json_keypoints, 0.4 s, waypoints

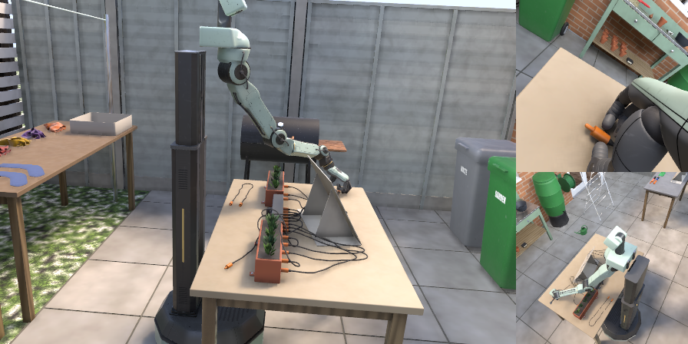R 651 356 -2, 0 0 -100, 98 -18 0, 11, tips 22 35 129, 23 78 130, 8 52 89, -13 49 80. Base. Camera 342 -1944 803, -6 95 -30, 100 8 5
{"arm": {"points": [650.9, 356.0, 117.9, 635.5, 358.9, -2.1, 666.3, 353.3, -2.1], "thumb": [21.7, 34.8, 128.9], "index": [23.2, 78.2, 130.2], "middle": [8.0, 52.0, 89.0], "ring": [-13.4, 48.5, 79.7]}, "base": [0.0, 0.0, 0.000]}

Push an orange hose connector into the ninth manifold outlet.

{"arm": {"points": [650.8, 355.6, 117.5, 638.4, 358.1, -2.5, 663.4, 353.5, -2.5], "thumb": [21.7, 38.8, 128.8], "index": [23.3, 74.1, 131.1], "middle": [8.0, 52.1, 88.9], "ring": [-13.4, 48.5, 79.8]}}
